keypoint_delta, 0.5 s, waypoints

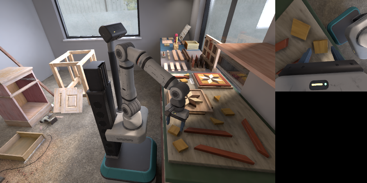R 173 556 507, 0 100 0, -78 0 63, 68. Base. Camera 630, -3 54 84, 100 5 0

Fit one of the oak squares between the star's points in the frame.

R500522500500501500500501500
